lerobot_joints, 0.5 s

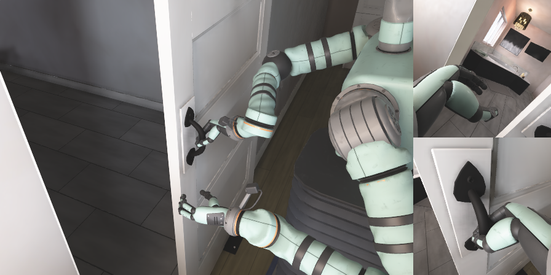R joints 83 -1 -81 92 147 135 -66, 438 175 930, 52 48 -71, 68 -73 1, 0, tips 14 34 102, 17 41 103, 5 50 104. L joints -33 30 3 134 -14 -17 135, 358 332 901, 79 -58 -21, -59 -81 0, 36, tips 13 -15 104, 18 -63 105, 3 -63 105. Torso joints 241. Camera 29 827 1515, 41 -70 -59, -86 -51 0
{"right_j1.pos": 82.9, "right_j2.pos": -0.6, "right_j3.pos": -81.2, "right_j4.pos": 91.7, "right_j5.pos": 147.2, "right_j6.pos": 135.4, "right_j7.pos": -66.2, "right_grip.pos": 0, "right_thumb_x.pos": 14.3, "right_thumb_y.pos": 33.8, "right_thumb_z.pos": 102.4, "right_index_x.pos": 16.9, "right_index_y.pos": 40.7, "right_index_z.pos": 103.1, "right_middle_x.pos": 5.0, "right_middle_y.pos": 49.5, "right_middle_z.pos": 104.4, "left_j1.pos": -33.4, "left_j2.pos": 30.2, "left_j3.pos": 3.3, "left_j4.pos": 133.8, "left_j5.pos": -14.4, "left_j6.pos": -17.0, "left_j7.pos": 135.3, "left_grip.pos": 44, "left_thumb_x.pos": 12.6, "left_thumb_y.pos": -15.1, "left_thumb_z.pos": 104.3, "left_index_x.pos": 18.2, "left_index_y.pos": -63.4, "left_index_z.pos": 104.8, "left_middle_x.pos": 3.4, "left_middle_y.pos": -63.4, "left_middle_z.pos": 105.3, "t1.pos": 241.5}

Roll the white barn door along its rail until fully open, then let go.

{"right_j1.pos": 78.6, "right_j2.pos": 18.0, "right_j3.pos": -84.1, "right_j4.pos": 113.5, "right_j5.pos": 141.4, "right_j6.pos": 139.5, "right_j7.pos": -65.2, "right_grip.pos": 0, "right_thumb_x.pos": 17.8, "right_thumb_y.pos": 63.2, "right_thumb_z.pos": 84.8, "right_index_x.pos": 15.9, "right_index_y.pos": 21.8, "right_index_z.pos": 92.1, "right_middle_x.pos": 4.0, "right_middle_y.pos": 38.6, "right_middle_z.pos": 99.4, "left_j1.pos": -33.6, "left_j2.pos": 30.0, "left_j3.pos": 3.2, "left_j4.pos": 134.0, "left_j5.pos": -14.6, "left_j6.pos": -17.0, "left_j7.pos": 135.1, "left_grip.pos": 44, "left_thumb_x.pos": 12.6, "left_thumb_y.pos": -15.2, "left_thumb_z.pos": 104.3, "left_index_x.pos": 18.1, "left_index_y.pos": -63.3, "left_index_z.pos": 104.8, "left_middle_x.pos": 3.4, "left_middle_y.pos": -63.8, "left_middle_z.pos": 104.7, "t1.pos": 242.5}
